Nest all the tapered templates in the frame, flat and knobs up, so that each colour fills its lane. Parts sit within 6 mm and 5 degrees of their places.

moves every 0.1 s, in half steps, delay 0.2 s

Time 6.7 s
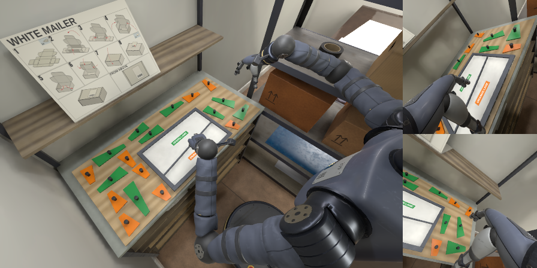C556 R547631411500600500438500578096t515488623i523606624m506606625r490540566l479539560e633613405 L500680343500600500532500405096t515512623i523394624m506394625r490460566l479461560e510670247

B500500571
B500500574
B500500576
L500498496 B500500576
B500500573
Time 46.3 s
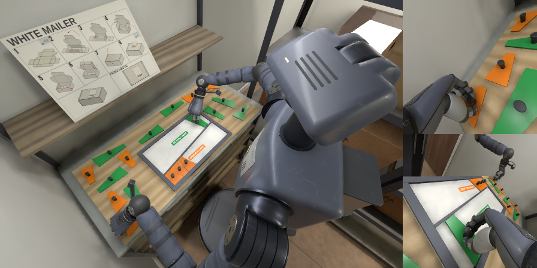C556 R497711420496600501467500406007t515535624i524558625m506556626r490543556l478541551e577637433 L423713278500600500593500537015t515470624i524440626m506439625r490460566l478461559e500678228

R510500513 Lt500499499i500502499m500501499
R505502504 Lt501494498i499505498m499503498r500500499
R501502502 L499500498t501489496i498507497m500505497r500500497l501500497
Lt501486496i498507498m500506498
Lr500500497
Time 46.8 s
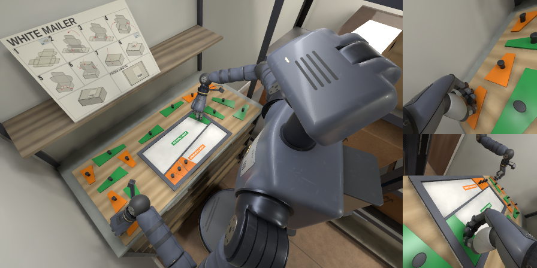C556 R501711425496600501467500406007t515535624i524558625m506556626r490543556l478541551e579636434 L423713278500600500593500537008t515467624i524444625m506443625r490460565l478461559e500678228

Lr500500497l501500498
Li499507497m499506497l501500498
Re502508496 Lr500500497l500500498
Re506522490
Re507534484 Lr500499497l500500498
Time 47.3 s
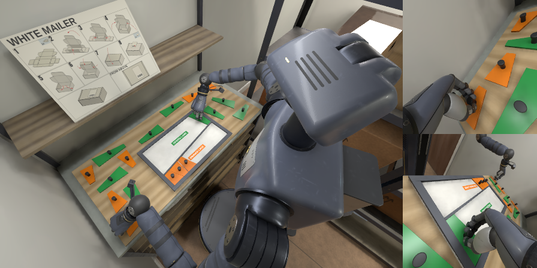C556 R501711425496600501467500406007t515535624i524558625m506556626r490543556l478541551e579636433 L423713278500600500593500537007t515466624i524445625m506443625r490460561l479460555e500678228

Re508536481
Re507536480
Re504538479 Lr500499498l500499498
Re502542476
Re500542472
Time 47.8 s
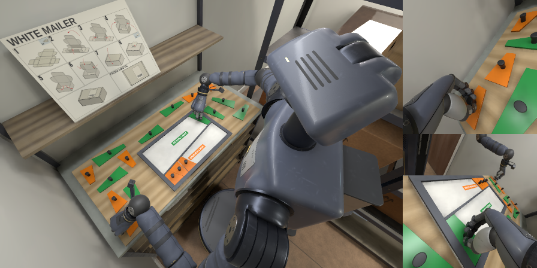C556 R501711425496600501467499406007t515535624i524558625m506556626r490543556l478541551e581646428 L423713278500600500593500537006t515466624i524445625m506444625r490459558l479460553e500678228

Re497542472 Lr499499499l500499499
Re494540471
hold
Rt500510497i499495498m500495498
Rt500508497
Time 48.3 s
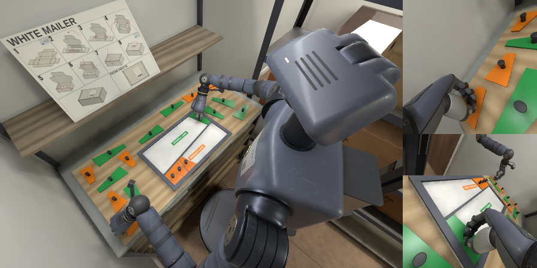C556 R501711425496600501467499406007t515535624i524558625m506556626r490543556l478541551e580656422 L423713278500600500593500537006t515466624i524445625m506444625r490458556l478459551e500678228

hold
hold
Rt500506499i499497499m500497499 L500484500
Rt500502500i500499500m500499500 L500466500
R500498500t500499500i500501500m500501500 L501446502
R500496500t500498500i500502500m500503500 L505438504500504500500
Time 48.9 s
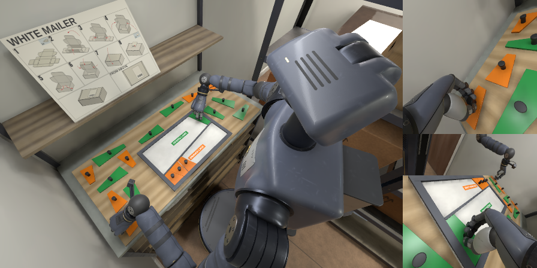C556 R501711425496600501467500406008t515535624i524558625m506556626r490543556l478541551e580656422 L423710278500600500593500537006t515466624i524445625m506444625r490458556l478459551e499677228

R500488500t500497500i500504500m500504500 L514452515500516500500
R502474499t500496500i500505500m500506500 L525472530500530500500
R502456499t500489500i500512500m500514500r500499502l501498503 L539488546500548500500e501490471
R505446501498504501500r500498506l500498505 L548496557500562500500
R522456506498518501500r500499504l500499504 L554500563500570500500
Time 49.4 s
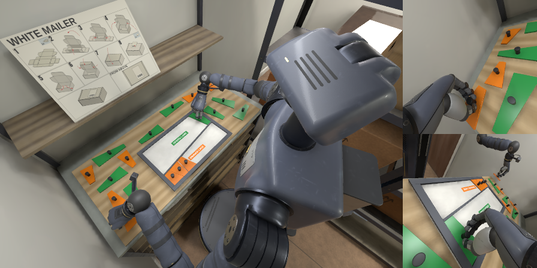C556 R501707425497600501467500406018t515530624i524563625m506562626r490543556l478541551e580655423 L427699283500600500598500521006t515466624i524445625m506444625r490458556l478459551e498676227

R546478510499534498500r500497504l500500502 L555502565502570499500
R562492514497548499500r500498504l500500502 L553500562502564499500
R569496517498556501500e607472480 L548498557500560500500
R576498518497560499500e605504449 L547500556500560500500
R583502518497566499500r500501502l501500502e603520427 L549500559502562499500
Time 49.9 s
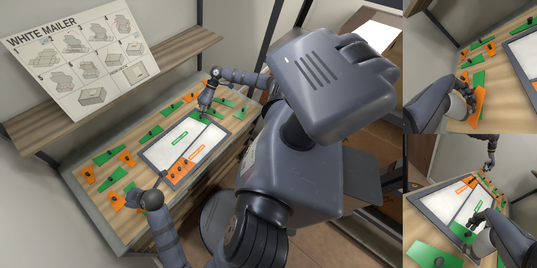C556 R514699428496600501437498423036t515522624i524572625m506573626r490539564l478539557e601647422 L442699301500600499589500455006t515466624i524445625m506444625r490458556l478459551e496672219

R589504521498570497500e603516415 L551500563502566499500
R593500524498572497500 L553500566502570499500
R596500524499574498500l500500501 L553500566502570499500
R596502524501576497500 L554500568502570499500
R595502523500576496500 L554498568502570499500
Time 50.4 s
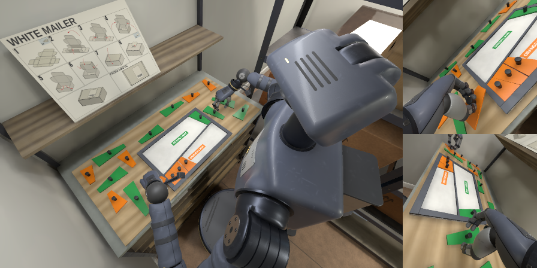C556 R538699434497600500402497479036t515521624i524572625m506573626r490540566l479539559e628651398 L457700318500600500545500411006t515466624i524445625m506444625r490458556l478459551e488669221

R592502522498574497500 L553500566500570500500
R590504523499572498500 L554500568500570500500
R585510521499568498500 L554500568501570497500
R569520517499554498500 L554498568501570497500
R544530511501534497500 L554498568502570499500
